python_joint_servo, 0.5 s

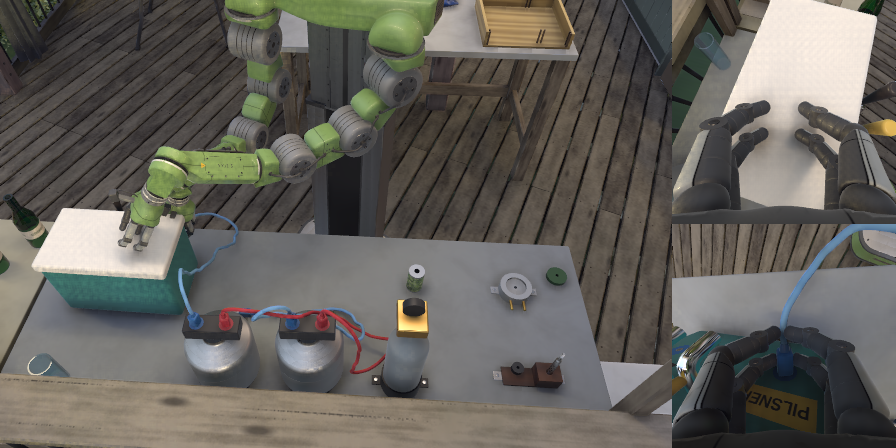R joints 0 -14 60 72 40 -144 -62, 495 -267 895, 10 -27 -96, -36 89 -29, 2, tips 19 -10 143, 18 8 143, -18 15 145, -18 -14 145. L joints -36 42 30 46 40 -98 105, 634 -253 1044, 37 -47 -80, -79 -61 -1, 30, tips 18 23 147, 18 -23 146, -18 -27 148, -18 22 147. Torso joints 694. Base. Camera 1093 541 2033, -56 -28 -78, -44 90 -1
right.servo_j([-0.001, -0.243, 1.044, 1.249, 0.691, -2.505, -1.086])
right.gripper.move(0.002)
right.move_thumb(0.019, -0.010, 0.143)
right.move_index(0.018, 0.008, 0.143)
right.move_middle(-0.018, 0.015, 0.145)
right.move_ring(-0.018, -0.014, 0.145)
left.servo_j([-0.621, 0.730, 0.523, 0.794, 0.693, -1.716, 1.825])
left.gripper.move(0.030)
left.move_thumb(0.018, 0.023, 0.147)
left.move_index(0.018, -0.023, 0.146)
left.move_middle(-0.018, -0.027, 0.148)
left.move_ring(-0.018, 0.022, 0.147)
torso.move(0.694)
base.move(0.000, 0.000, 0.000)

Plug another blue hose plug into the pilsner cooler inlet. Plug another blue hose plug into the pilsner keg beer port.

right.servo_j([-0.016, -0.159, 1.007, 1.185, 0.671, -2.471, -1.089])
right.gripper.move(0.000)
right.move_thumb(0.018, 0.013, 0.129)
right.move_index(0.018, -0.025, 0.120)
right.move_middle(-0.018, -0.025, 0.119)
right.move_ring(-0.018, 0.026, 0.119)
left.servo_j([-0.617, 0.736, 0.497, 0.775, 0.695, -1.695, 1.818])
left.move_index(0.018, -0.023, 0.147)
left.move_middle(-0.018, -0.020, 0.147)
left.move_ring(-0.018, 0.030, 0.148)
torso.move(0.693)
